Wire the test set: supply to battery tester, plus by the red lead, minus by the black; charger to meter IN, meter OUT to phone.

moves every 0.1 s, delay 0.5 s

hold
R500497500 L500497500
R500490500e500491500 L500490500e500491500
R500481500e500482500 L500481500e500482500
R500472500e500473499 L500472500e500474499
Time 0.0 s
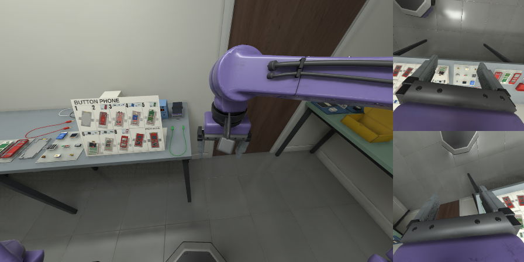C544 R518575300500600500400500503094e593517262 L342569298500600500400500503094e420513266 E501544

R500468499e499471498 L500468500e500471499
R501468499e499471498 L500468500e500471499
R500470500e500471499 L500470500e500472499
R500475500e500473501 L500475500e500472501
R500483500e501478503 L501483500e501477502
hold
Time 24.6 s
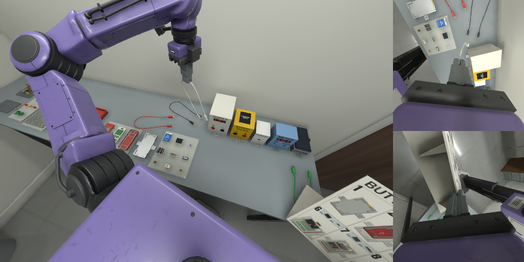C556 R658592223461587469434450443002e620540181 L496571349500600501568499573002e419536321 E532556

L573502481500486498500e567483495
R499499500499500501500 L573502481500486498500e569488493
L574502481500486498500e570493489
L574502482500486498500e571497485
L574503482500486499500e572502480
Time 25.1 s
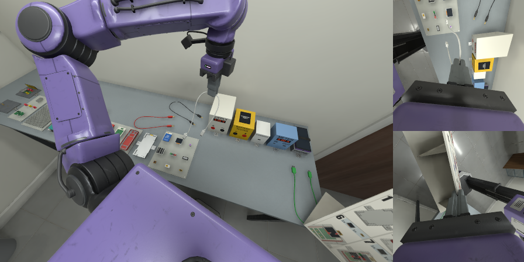C556 R669592215461587471431451447002e620537186 L519571332499600500556501583002e436525322 E532556

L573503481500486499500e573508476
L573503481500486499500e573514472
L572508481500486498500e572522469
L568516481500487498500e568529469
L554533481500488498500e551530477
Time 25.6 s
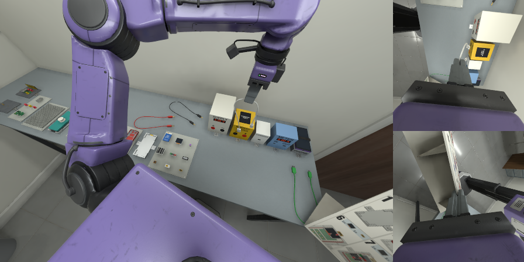C556 R669592215460587470431450448002e620537186 L548571324499600500539500592002e465519317 E532556

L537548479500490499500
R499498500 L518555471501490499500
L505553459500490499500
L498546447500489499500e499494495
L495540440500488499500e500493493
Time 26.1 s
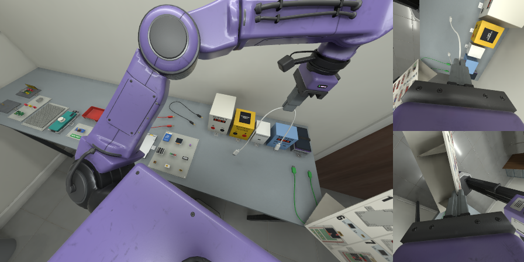C556 R669592215461587470431450448002e620537187 L577573317499600500520500598002e494525306 E532556

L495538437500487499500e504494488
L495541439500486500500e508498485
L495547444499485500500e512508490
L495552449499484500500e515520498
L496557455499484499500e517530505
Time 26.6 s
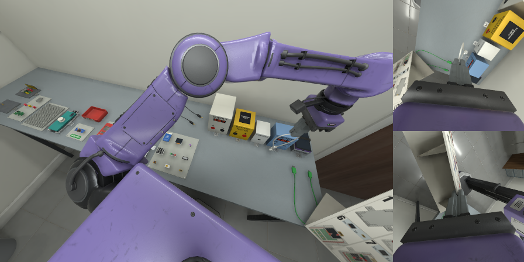C556 R669591215460587470431450448002e620537186 L586593303499600500505500600002e502530301 E532556

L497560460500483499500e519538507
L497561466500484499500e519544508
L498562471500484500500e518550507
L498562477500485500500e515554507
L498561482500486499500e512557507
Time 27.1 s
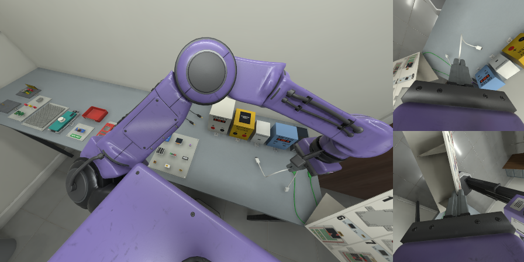C556 R669591215460587470431450448002e620537187 L584611279500600501485499599002e506531297 E532556

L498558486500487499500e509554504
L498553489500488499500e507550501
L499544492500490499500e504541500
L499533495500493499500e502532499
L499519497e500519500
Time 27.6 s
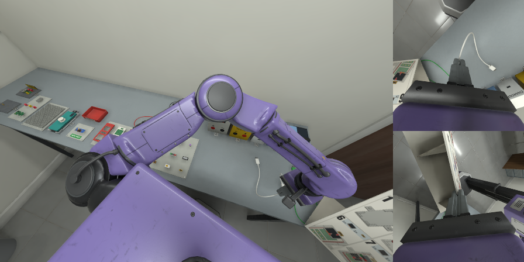C556 R669592215460587470431450448002e620537187 L583636265499600500463499593002e513549300 E532556

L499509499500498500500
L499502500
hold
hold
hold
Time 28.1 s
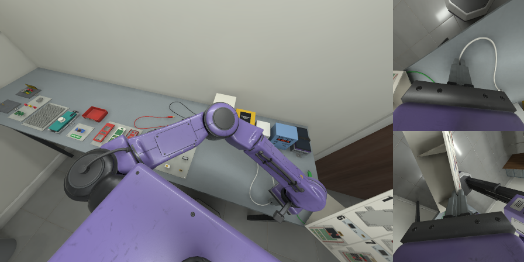C556 R669592215460587470431450448002e620537187 L582657261500600500448500586002e516568300 E532556

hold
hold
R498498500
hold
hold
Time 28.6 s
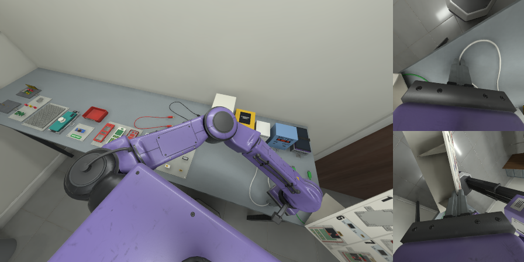C556 R669592215460587470431450448002e620538186 L582660260500600500447500585002e516571300 E532556

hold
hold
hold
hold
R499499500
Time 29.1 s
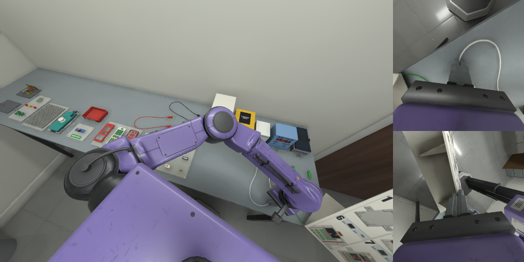C556 R669592215460587470431450448002e620537186 L582659260500600500447500585002e516571300 E532556

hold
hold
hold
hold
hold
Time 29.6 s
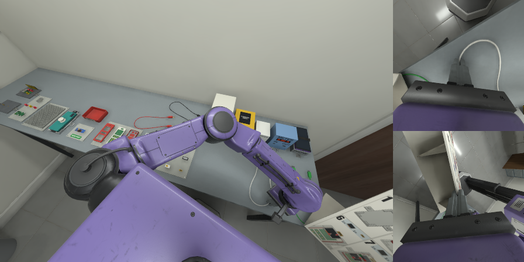C556 R669592215460587470431450448002e620537186 L582659260500600500447500585002e516571300 E532556

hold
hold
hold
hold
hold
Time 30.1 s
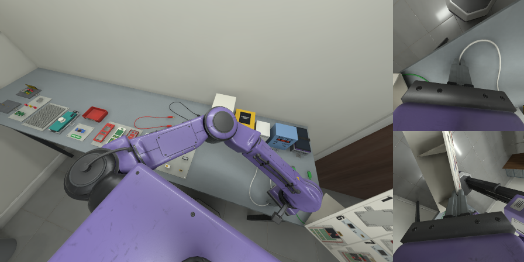C556 R669592215460587470431450448002e620537186 L582659260500600500447500585002e516571300 E532556

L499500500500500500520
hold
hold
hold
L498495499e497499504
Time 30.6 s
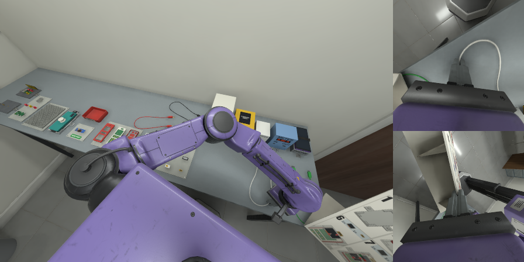C556 R669592215460587470431450448002e620537186 L582659260500600500447500585002e516571300 E532556

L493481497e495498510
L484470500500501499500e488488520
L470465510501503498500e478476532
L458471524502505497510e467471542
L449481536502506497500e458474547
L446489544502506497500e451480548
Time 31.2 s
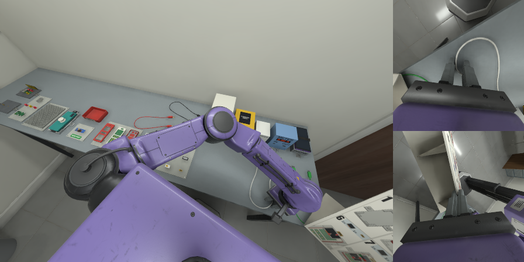C556 R669592215460587470431450448002e620537186 L582660260500600500447500585022e516571300 E532556

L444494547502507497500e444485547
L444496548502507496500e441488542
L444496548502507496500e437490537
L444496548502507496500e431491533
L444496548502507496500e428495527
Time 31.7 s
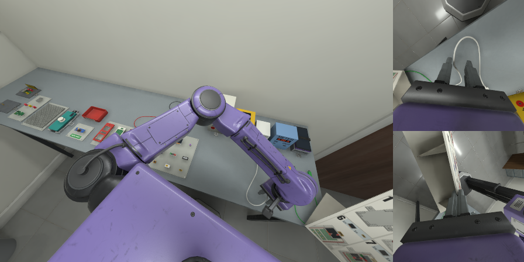C556 R669591215460587470431450448002e620537187 L570648266503600502451500587032e507562313 E532556

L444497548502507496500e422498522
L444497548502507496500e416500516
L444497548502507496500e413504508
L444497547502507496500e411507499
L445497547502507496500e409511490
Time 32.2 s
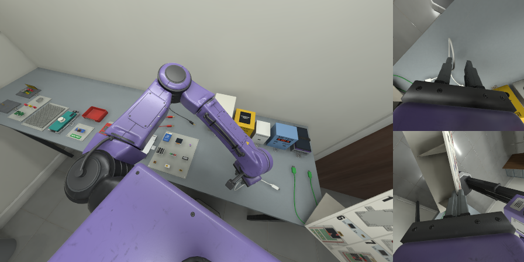C556 R669591215460587470431450448002e620537186 L549645285510599504459500591032e482557331 E532556

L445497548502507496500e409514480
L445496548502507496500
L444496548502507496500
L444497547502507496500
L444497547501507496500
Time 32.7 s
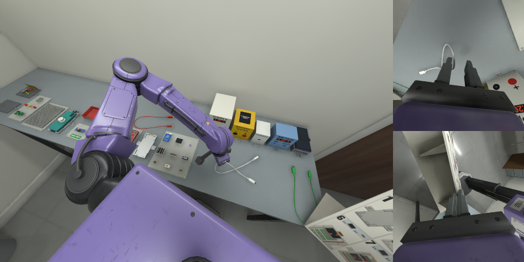C556 R669591215460587470431450448002e620537186 L527644305517598505469501595032e448558337 E532556

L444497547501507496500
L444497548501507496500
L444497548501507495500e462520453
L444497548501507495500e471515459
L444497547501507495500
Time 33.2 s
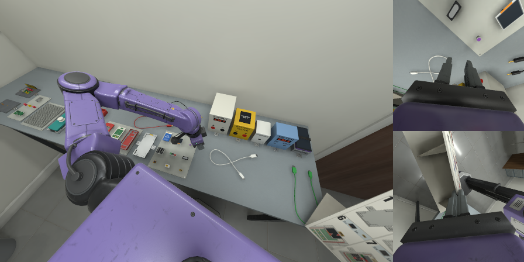C556 R669591215460587470431450448002e620537186 L505641324524597505478500598032e412563326 E532556

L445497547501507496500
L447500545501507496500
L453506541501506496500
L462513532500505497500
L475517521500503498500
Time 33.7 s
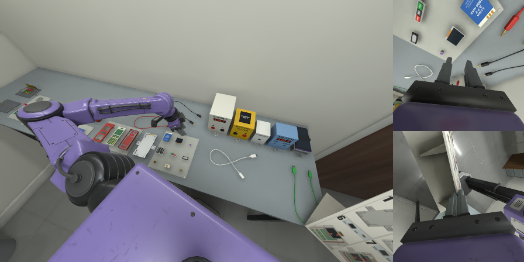C556 R669591215461587470431450448002e620537186 L483640344531595503488500599032e392573306 E532556

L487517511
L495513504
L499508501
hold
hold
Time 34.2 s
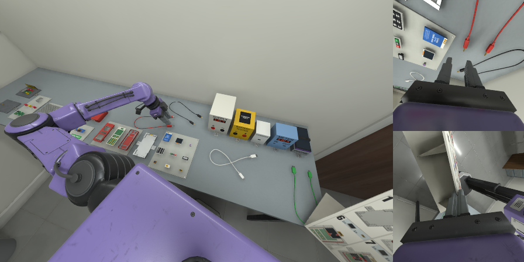C556 R669591215460587470431450448002e620537186 L465641360536593501497500600032e388575299 E532556

L499501500
hold
hold
hold
L501513499
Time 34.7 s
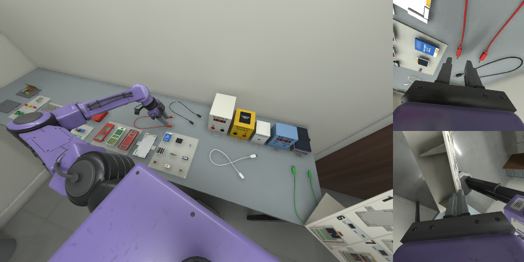C556 R669591215460587470431450448002e620537186 L460646364538593500499500600032e389575301 E532556

L502526498500499500500
L501533498
L501530499
L499519500
L500510500
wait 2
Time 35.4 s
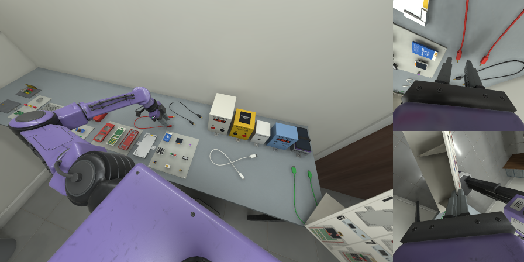C556 R669591215461587470431450448002e620537186 L461651364537593500498500600032e389575302 E532556

hold
L499500500500500500468
hold
hold
hold
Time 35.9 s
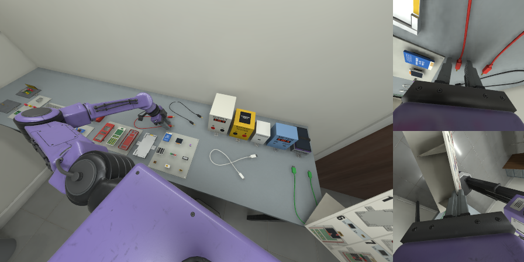C556 R669591215460587470431450448002e620537186 L461658364537593501498500600032e391574304 E532556

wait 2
L500484500
L501467500
L503447502500499500500
L507437505
L514434511500498500500
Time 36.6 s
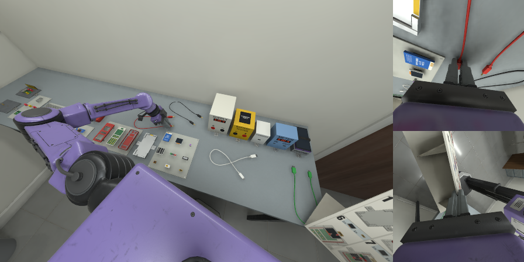C556 R669591215460587470431450448002e620537186 L461658364537593501498500600011e391574304 E532556

L522435518500497500500
L531438524500495500500
L536441528500494500500
L538443529500494500500
L539444530500494500500
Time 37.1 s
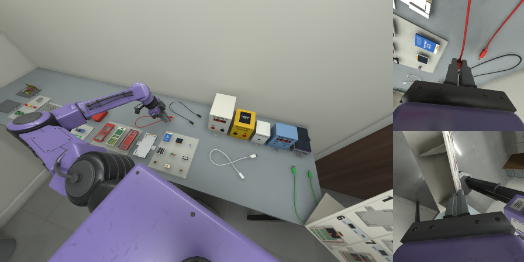C556 R669591215461587470431450448002e620537186 L462641365537593501497500600011e389575301 E532556

L539444530500494499500
L540445529501494499500
L545449523501493499500
L551454516501491500500
L558468501500490500500
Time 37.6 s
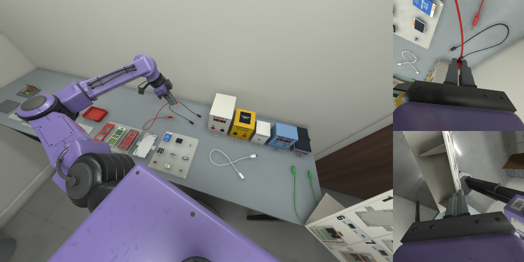C556 R669591215461587470431450448002e620537186 L475617375537593504490500599011e395569311 E532556

L562482487500489500500
L563498473500489500500e528486513
L560508465501489499500
L558515460500490499500
L556517458500490499500
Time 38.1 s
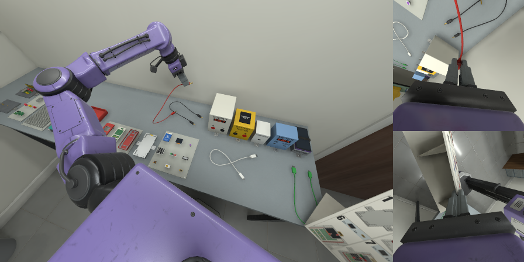C556 R669591215461587470431450448002e620537186 L493596384537593508480500598011e409556323 E532556

L556518457500490500500
L556519457500490500500e538485509
L555521457500489499500e543487509
L552524456500488499500e546488507
L548527455500485499500e549486504
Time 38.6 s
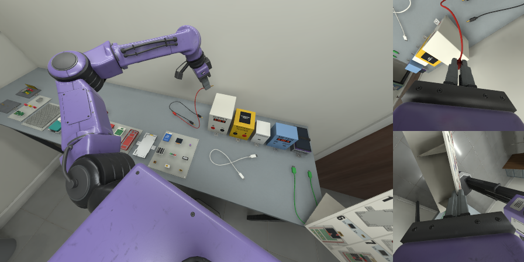C556 R669591215460587470431450448002e620537186 L518596373535593513465500594011e422549329 E532556

L542532453500482500500e553486501
L535537453500479500500e554487498
L529541453500477499500e555489494
R499499500500500501500 L522543454500475499500e555491491
R499499500 L518544456500475499500e557494488
